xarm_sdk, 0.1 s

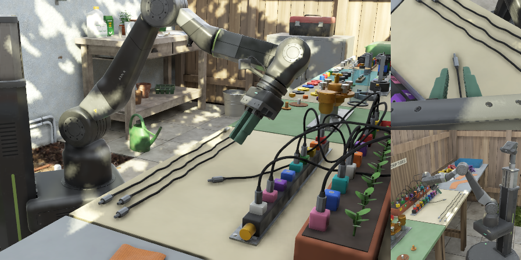R 336 -451 106, -59 3 -81, 14 99 -7, 24. Base. Camera -136 -1300 405, 38 88 -28, 92 -39 1
arm.set_servo_cartesian([336.0, -450.9, 105.6, -175.0, -36.1, 168.8])
arm.set_gripper_position(185)
base.move(0.0, 0.0, 0.0)

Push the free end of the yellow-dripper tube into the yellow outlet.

arm.set_servo_cartesian([314.4, -453.9, 64.8, -178.8, -43.1, 174.8])
base.move(0.0, 0.1, 0.0)
